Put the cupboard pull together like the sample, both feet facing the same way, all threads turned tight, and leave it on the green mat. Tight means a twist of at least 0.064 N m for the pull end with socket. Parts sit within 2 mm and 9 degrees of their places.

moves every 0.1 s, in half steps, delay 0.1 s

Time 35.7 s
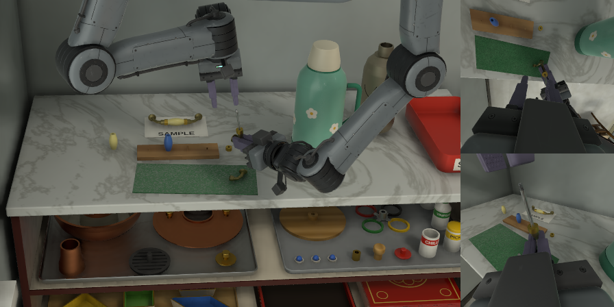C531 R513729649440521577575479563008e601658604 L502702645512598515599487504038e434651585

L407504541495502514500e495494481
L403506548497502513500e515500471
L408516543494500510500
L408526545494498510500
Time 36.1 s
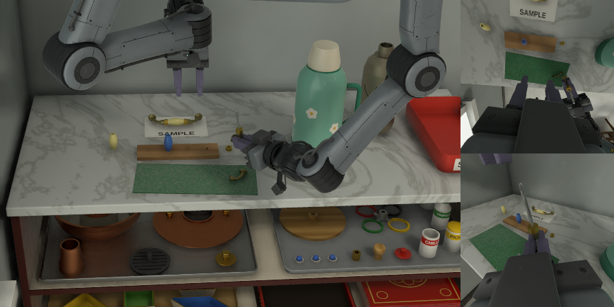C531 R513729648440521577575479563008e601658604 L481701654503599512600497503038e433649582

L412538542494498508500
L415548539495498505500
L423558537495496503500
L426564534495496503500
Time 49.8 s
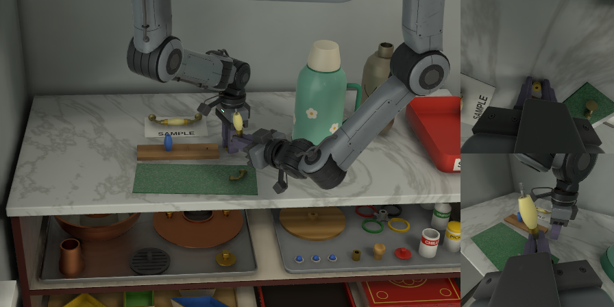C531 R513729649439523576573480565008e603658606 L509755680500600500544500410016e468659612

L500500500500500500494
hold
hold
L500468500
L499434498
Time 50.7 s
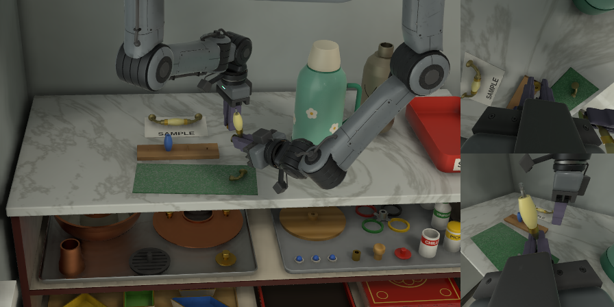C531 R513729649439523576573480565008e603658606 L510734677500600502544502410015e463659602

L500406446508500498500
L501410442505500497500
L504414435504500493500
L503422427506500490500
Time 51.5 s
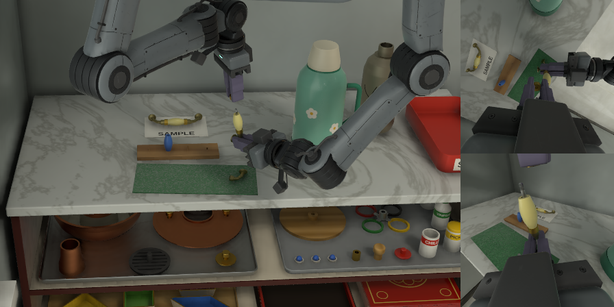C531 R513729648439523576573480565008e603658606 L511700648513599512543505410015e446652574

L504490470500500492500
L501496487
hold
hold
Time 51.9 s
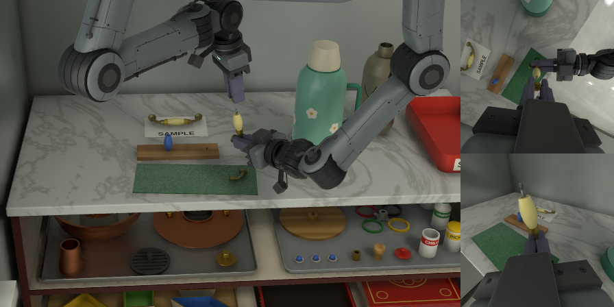C531 R513729648439523576573480565008e603658606 L511698642517598512544503410015e443648567

hold
hold
L501514502
L502528506
L503528505
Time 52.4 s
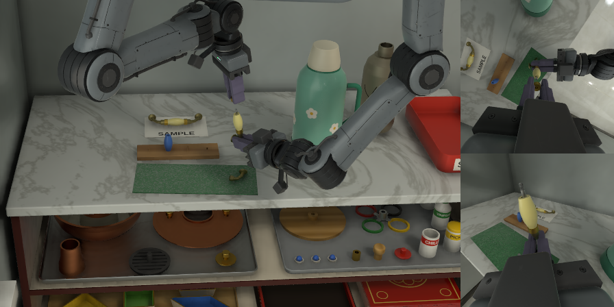C531 R513729649439523576573480565008e603658606 L511699642517598512544503410015e443648567

L505524503
L503522503
L503518503
L502510501
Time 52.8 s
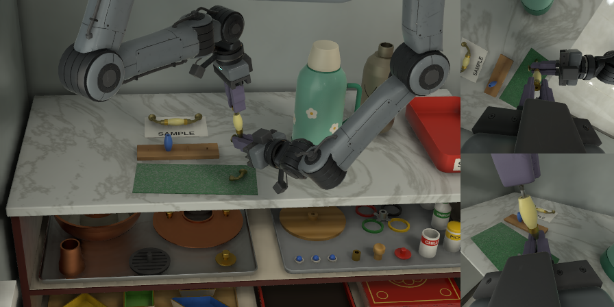C531 R513729649439523576573480565008e603658606 L512705643517598512544503410015e443648569

hold
hold
L500504500
L501508502502500501517
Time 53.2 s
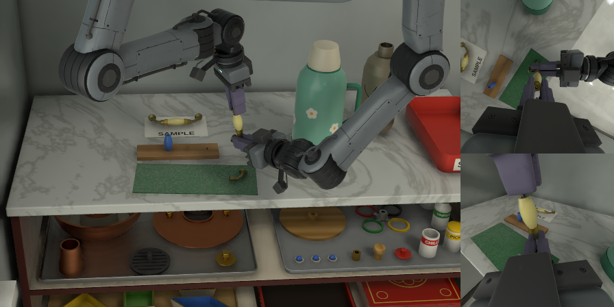C531 R513729649439523576573480565008e603658606 L512706643517598512544503410015e442649570

hold
L499502502500500500500
L502500499
hold
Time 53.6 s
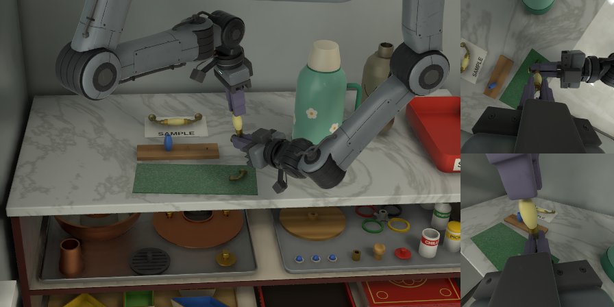C531 R513729649439524576573480565008e603658606 L512707644517598512544504410017e441649571

hold
hold
hold
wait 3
Le500504508
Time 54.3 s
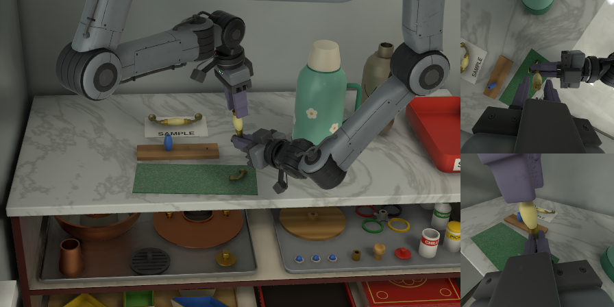C531 R513729649439523576573480565008e603658606 L513707644517598512544504410032e441649571

hold
Le503506512
hold
Le506508515
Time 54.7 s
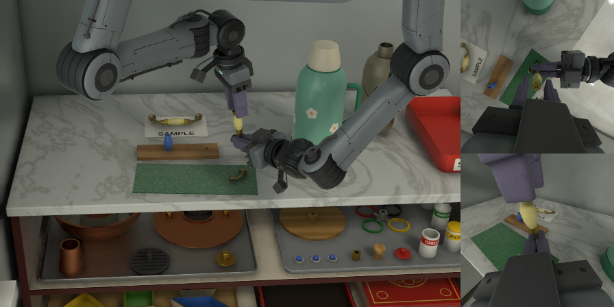C531 R513729649439523576573480565008e603658606 L513707644517598512544504410032e441650574

Le507508519
Le507508519
Le507508517
Le507508519
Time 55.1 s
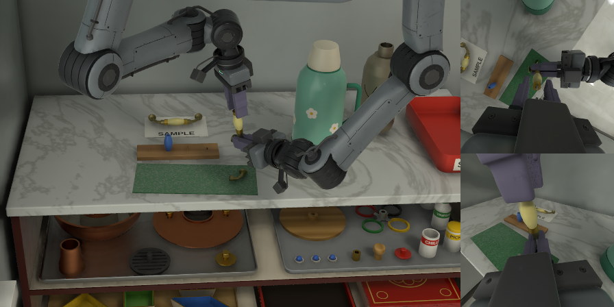C531 R513729649439523576573480565008e603658606 L512707644517598513544504410032e441651578

Le506508523
Le503508528
Le500508533
Le497506536
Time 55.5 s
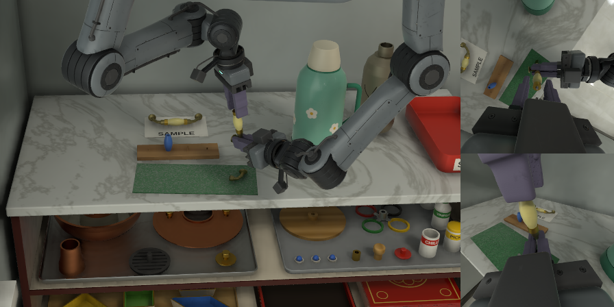C531 R513729649439523576573480565008e603658606 L513707644517598513544504410032e441653583

Le492504541
Le486502547
R500500500 Le479498555
Le475494562
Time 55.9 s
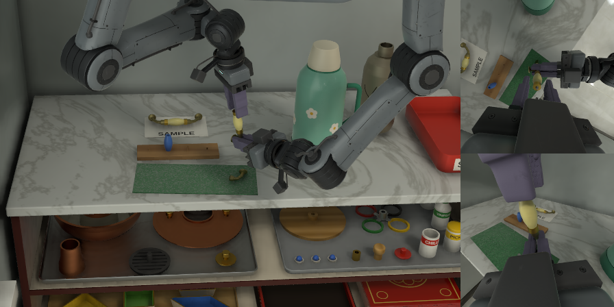C531 R513729649439523576573480565008e603658606 L513707644517598513544504410032e438654593

Le472490567
Le471486570
Le471482570
Le473478571
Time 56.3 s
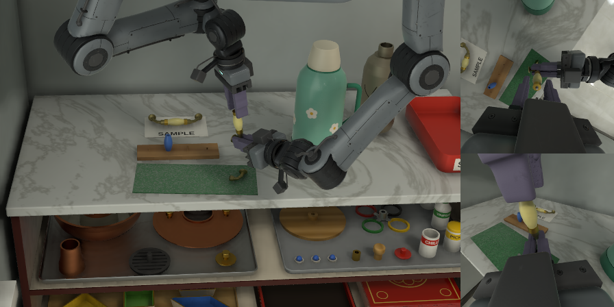C531 R513729648439523576573480565008e603658606 L513707644517598513544504410032e432652608

Le476474573
Le480472572
L500498500500500500496e485472570
L499484498498500501500e500478562
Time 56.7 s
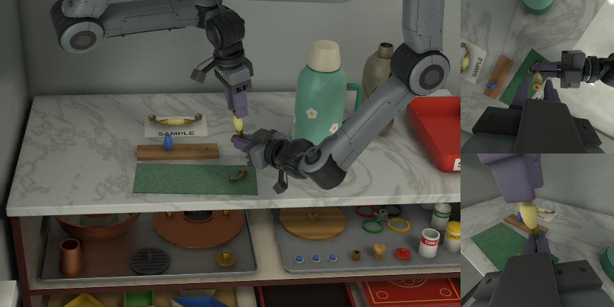C531 R513729649439523576573480565008e603658606 L513707644517598513544504410032e426646624

L499466496e510470586
L499456496e516444622
R499500498500498500500 L499460498496500501500e529422641
R498500492497498503500 L500466500493500506500e547408641
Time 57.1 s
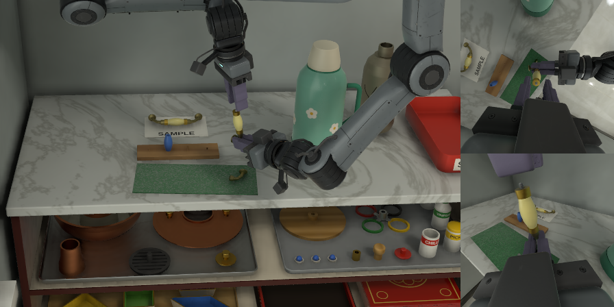C531 R513729648439523576573480565008e603658606 L512701643517598512544504410028e428638643

R499500488495498503500 L498472501492500508500e557414613
R498500486495498503500 L500472500492500508500e552432581
R496500486497496503500 L502472499492502508500e552442563
R498500486497496503500 L504470501494502508500e547446552
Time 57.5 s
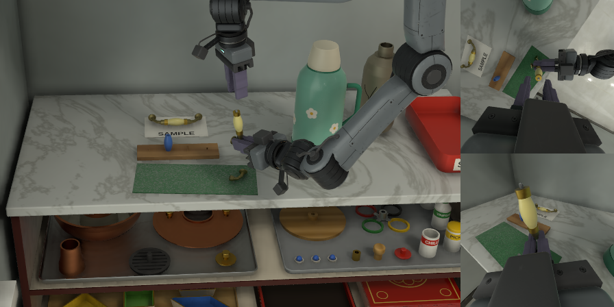C531 R512729646437524574572483567008e604658606 L512694643512599508544502410028e438620668

R498500486495498503500 L502472501494500508500e542450541
R493500467487494507500 L502504501493500512500e546462531
R490500445480490511500 L504544501491502515500e549478522
R492500432477488514500 L506576500492502510500e526520495
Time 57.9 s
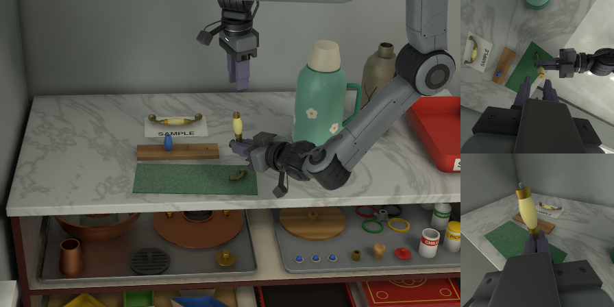C531 R511729642434526570571490570008e606658606 L512691643505600503544501410028e448610678

R489500428475488515500 L502598499497500505500e497552474
R487500429475488515500 L498608499e489556466
R488500431475490517500 L498606501e489550468
R492500438477490514500 L500602500e496546470
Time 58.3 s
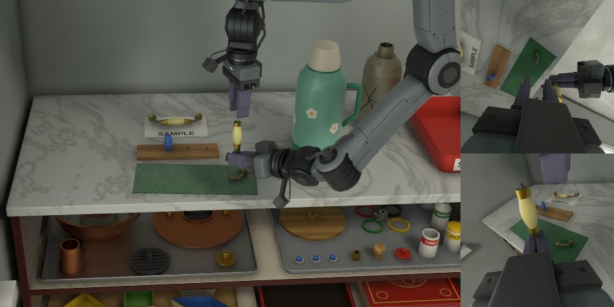C531 R509730626425531559564511576008e611656604 L513711643499600500543500410028e451617674

R492498444478492512500 L499596498e501540473
R495498456482494511500 L500580500e505530478
R495500464487494507500 L500558500e506522484
R497500480493496504500 L500534500e504514491
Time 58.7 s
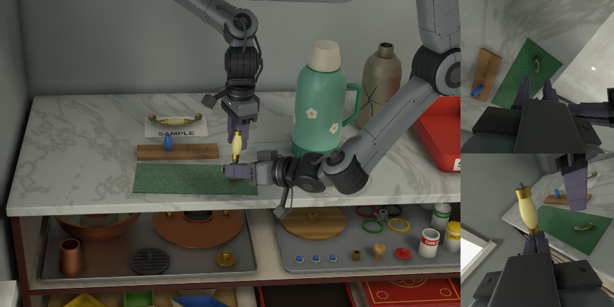C531 R507729614419532549558530576008e613656602 L513732643499600500543500410028e451626668

L500514500
L500504500
hold
hold
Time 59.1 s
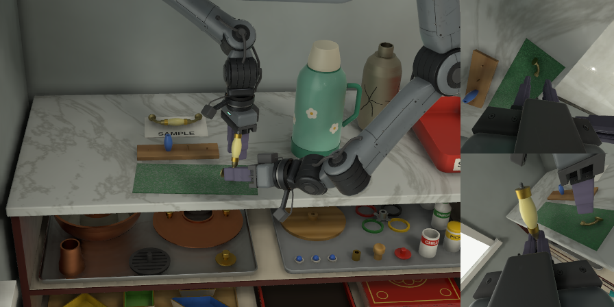C531 R507729611417532547556533576008e614656602 L513737643500600500543500410028e452628667

L500528500
L501556502
L500564500
L500560500e521520484
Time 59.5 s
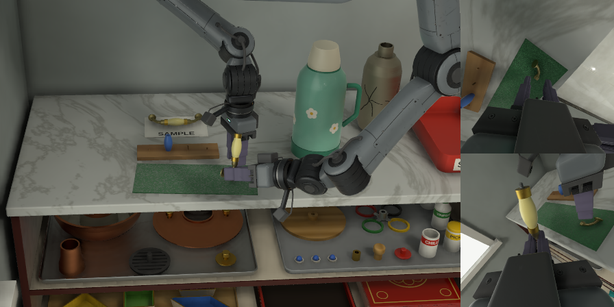C531 R507729611417532547556533576008e614656602 L513743643500600500543500410028e453631665

L498546501
L500532500
L501516502
hold
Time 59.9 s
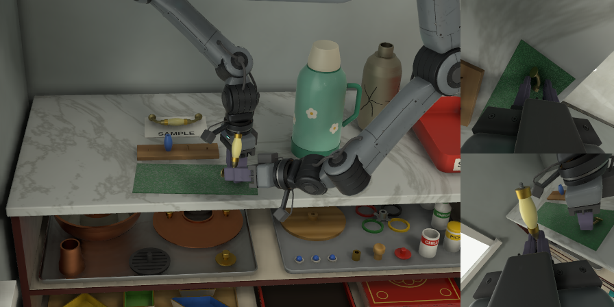C531 R507729611417532547556533576008e614656602 L513754644500600500543500410028e457635662

hold
L500500500500500500472
hold
hold
hold
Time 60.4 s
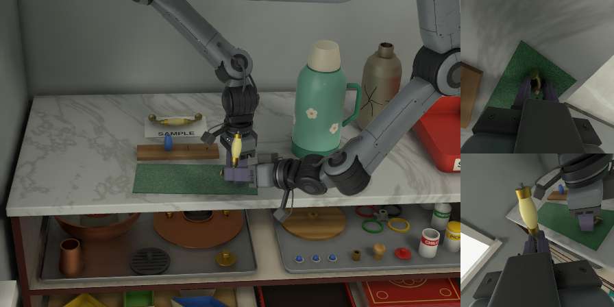C531 R507729611417532547556533576008e614656602 L513754644500600500543500410028e457635661

hold
hold
hold
hold
L500468500
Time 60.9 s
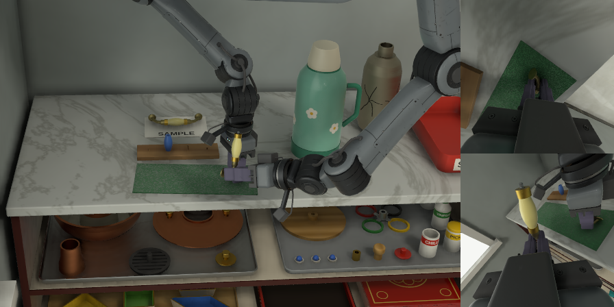C531 R507729611417532547556533576008e614656602 L513754644500600500543500410013e457635661

L500438500
L499430502e478470525
L498440501e485474521
L500466500e490484511
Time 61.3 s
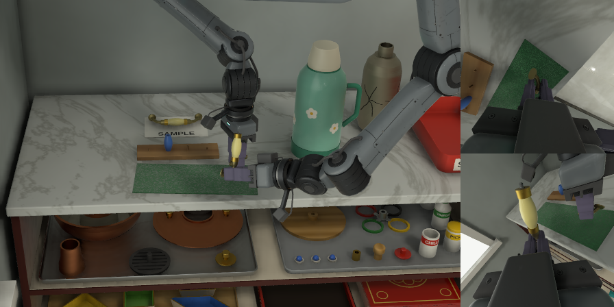C531 R507729611417532547556533576008e614656602 L513742644500600500543500410013e453631665

L500490500
hold
hold
hold
L502500499e477520477
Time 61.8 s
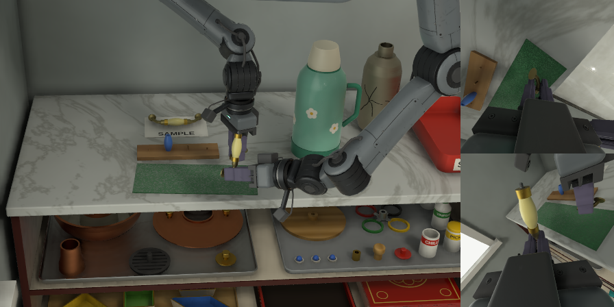C531 R507729611417532547556533576008e613656601 L513739644500600500543500410013e452629666

Le458540451
Le455546439
Le461542438
Le467540436
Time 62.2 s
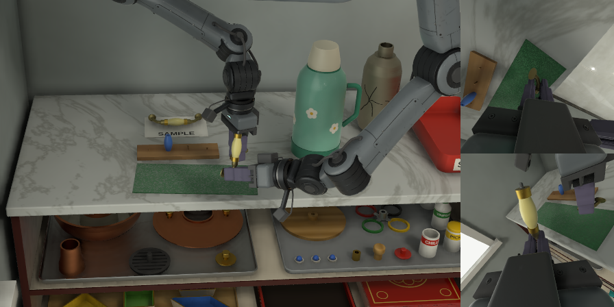C531 R507729611417532547556533576008e613656602 L513739644500600500543500410013e446636657

Le472538433
Le477536429
Le481534428
Le487530429
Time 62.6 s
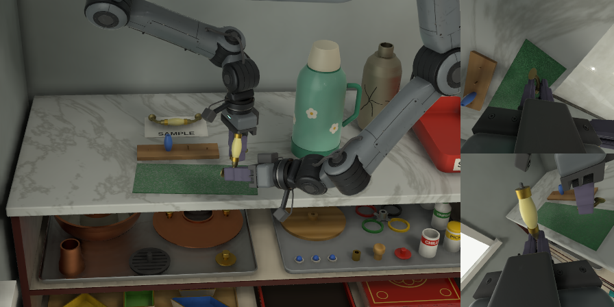C531 R507729611417532547556533576008e614656602 L513739644500600500543500410013e440644643

Le490528430
Le494526429
Le498522430
Le501520432
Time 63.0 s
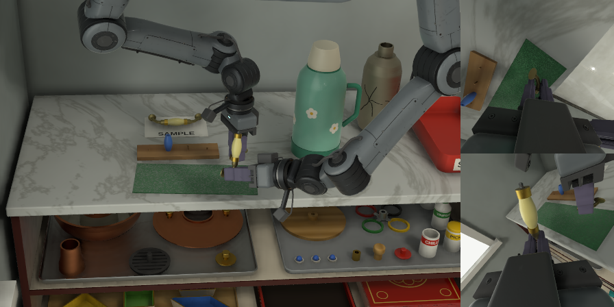C531 R507729611417532547556533576008e613656602 L513739644500600500543500410013e439651627

Le503516433
Le506514436
Le507510440
L500500500e505506449
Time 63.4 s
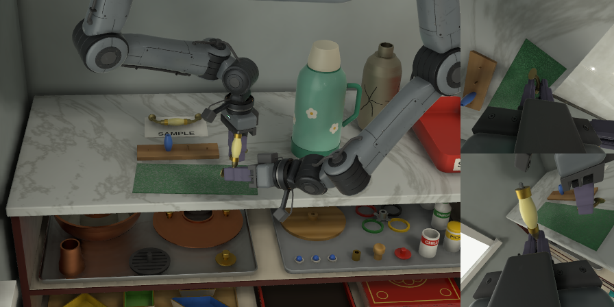C531 R507729611417532547556533576008e614656602 L513739644500600500543500410013e440654612

Le501502473
hold
L501498502
hold
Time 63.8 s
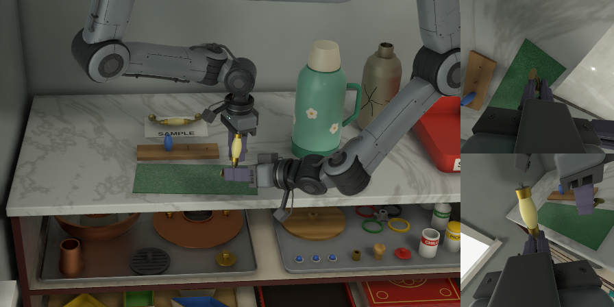C531 R507729611417532547556533576008e614656602 L513739643500600500543500410013e441655605

hold
L502494501497496490500
L502486501495492483500
L502482501496490476500
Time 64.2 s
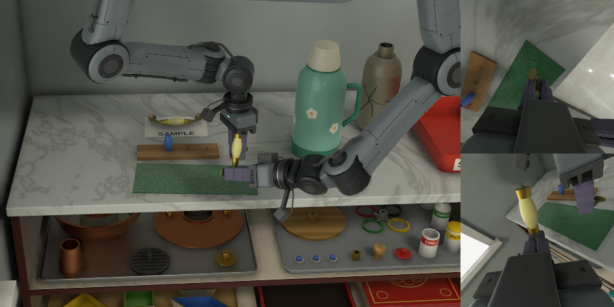C531 R507729611417532547556533576008e614656602 L513738644505600499545497411013e441655604

L505478503494488470500
L505476505494488469500
L505474505496486468500
L503474505498486468500
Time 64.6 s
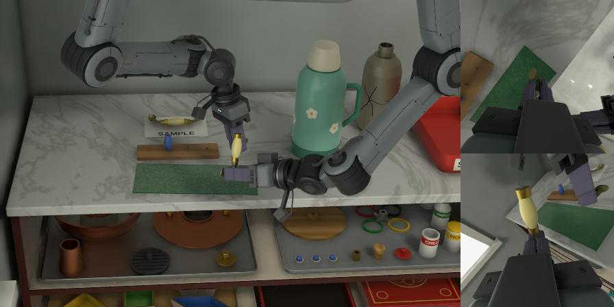C531 R507729611417532547556533576008e614656602 L514733645526596496551483416013e438654596

L503472505498486468500
L503472505498486468500
L506470507500484467500
L504470507500484467500
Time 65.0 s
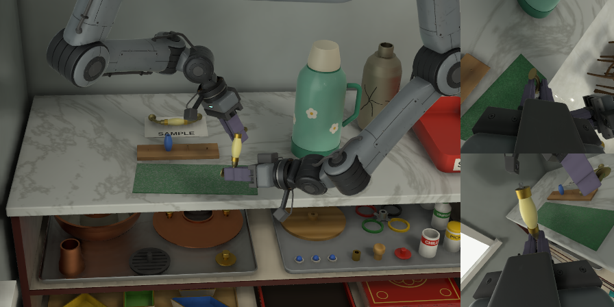C531 R507729611417532547556533576008e614656602 L515727646550587499554468422013e432651590

L504470507502484467500
L503470510504484468500
L503470510504484470500
L503468510504484470500
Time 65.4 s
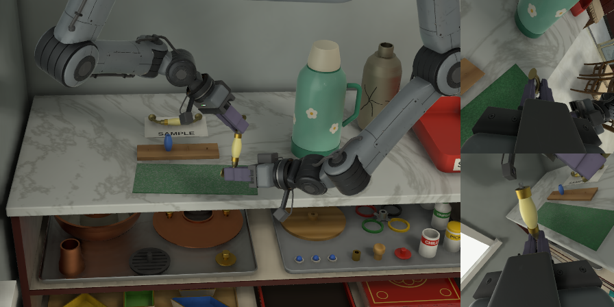C531 R507729611417532547556533576008e614656602 L516720648569572508554456428013e429648583

L502468508506484467500
L500468508508484469500
R499500504 L501466510508484469500
R501500529 L499466513509484471500
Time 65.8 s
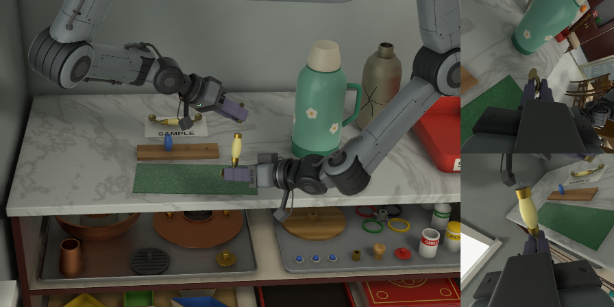C531 R507729611417532547556533576008e614656602 L516713650582553520551447432013e428645576

R501500558 L499466513511482470500
R502500580e509494549 L499466511511482470500
R503498590e507492556 L499466511513484472500
R501498591e507492552 L497464511515484471500
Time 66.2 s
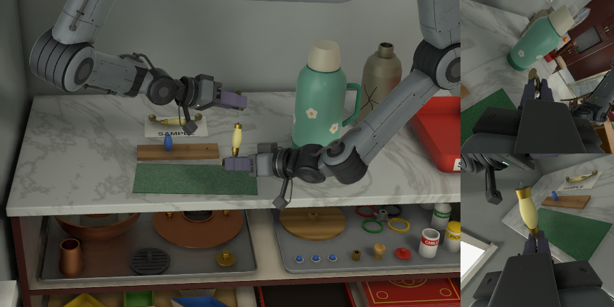C531 R507730625418532547556533576008e615655608 L516705652588531535547441434013e430643569

R503500582e505492544 L497464511515484471500
R502500564 L496466509516484473500
R502500547 L495472505514486476500
R500500525 L494488502512490482500
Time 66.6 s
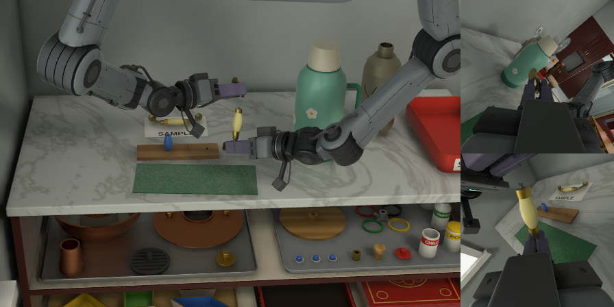C531 R507729641417532547556533576008e616653618 L515697654587508548542440432013e434643565

R501500510 L495502497509492487500
R501500504 L497506497
L499504498501498498500
L500502500
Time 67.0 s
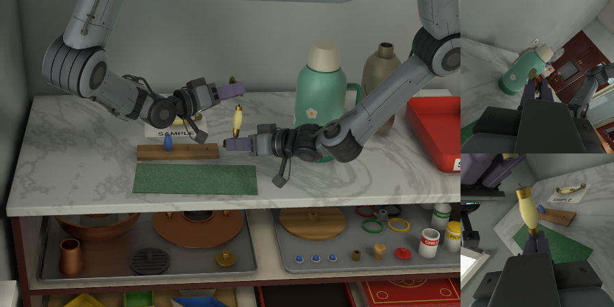C531 R508730644417532547556533576008e616653619 L514697654585498552541440431013e436644565

hold
hold
L499510498502500499500
L499518496504498501500
